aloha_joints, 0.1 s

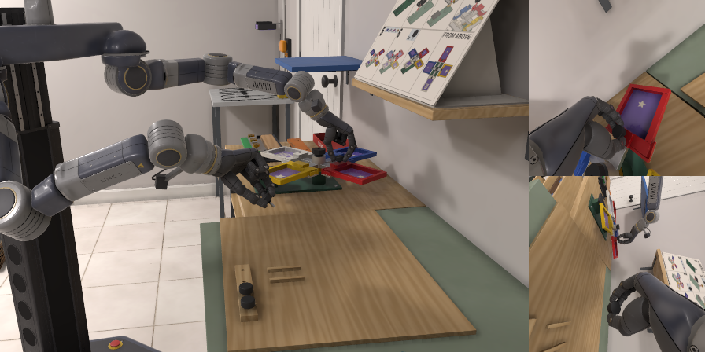R joints 18 57 -51 72 77 -55 -85, 630 34 157, 64 28 -72, -21 96 19, 18, tips 15 29 124, 24 62 125, 7 63 125, -10 43 56, -22 42 51. L joints 69 88 -96 69 64 -56 48, 567 541 108, 1 0 -100, -78 -62 -1, 17, tips 14 -31 124, 24 -62 125, 7 -64 125, -10 -43 56, -22 -42 51. Torso joints 536. Base. Camera 1159 -792 517, -51 80 -31, 85 53 -2
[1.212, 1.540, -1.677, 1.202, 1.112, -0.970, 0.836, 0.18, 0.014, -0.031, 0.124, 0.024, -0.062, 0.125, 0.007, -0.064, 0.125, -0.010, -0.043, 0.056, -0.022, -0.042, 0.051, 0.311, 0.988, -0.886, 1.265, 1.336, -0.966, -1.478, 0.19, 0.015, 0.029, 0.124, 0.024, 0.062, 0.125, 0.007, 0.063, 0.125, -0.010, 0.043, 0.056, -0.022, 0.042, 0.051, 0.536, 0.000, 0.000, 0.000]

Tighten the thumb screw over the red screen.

[1.165, 1.550, -1.691, 1.148, 1.069, -1.032, 0.988, 0.02, 0.015, -0.049, 0.118, 0.022, -0.056, 0.123, 0.006, -0.054, 0.121, -0.010, -0.043, 0.055, -0.022, -0.042, 0.051, 0.311, 0.991, -0.886, 1.265, 1.336, -0.967, -1.475, 0.04, 0.017, 0.043, 0.120, 0.022, 0.053, 0.123, 0.006, 0.059, 0.124, -0.010, 0.043, 0.056, -0.021, 0.041, 0.051, 0.535, 0.000, 0.000, 0.000]
